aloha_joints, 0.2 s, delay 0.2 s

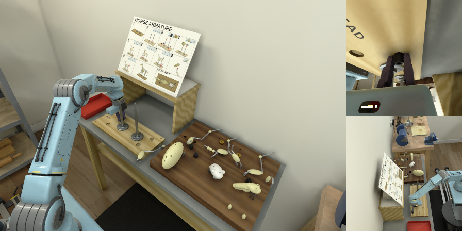R joints -36 51 -11 69 -27 79 99, 607 278 -5, 0 -26 -97, 100 0 0, 21. Torso joints 462. Base. Camera 65 -464 714, 64 46 -61, 62 -78 6
[-0.636, 0.895, -0.191, 1.213, -0.476, 1.387, 1.720, 0.29, 0.462, 0.000, 0.000, 0.000]

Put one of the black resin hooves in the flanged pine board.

[-0.636, 0.895, -0.191, 1.212, -0.476, 1.388, 1.720, 0.50, 0.462, 0.000, 0.000, 0.000]
